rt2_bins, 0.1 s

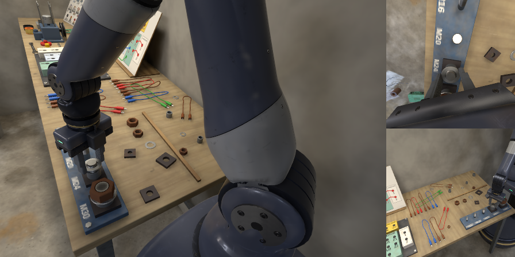R 419 132 71, 1 0 -100, 34 -94 0, 41. Base. Camera 14 225 483, 55 -59 -59, -65 -75 15

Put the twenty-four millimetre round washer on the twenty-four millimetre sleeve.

0 128 128 126 128 128 128 182 128 128 128
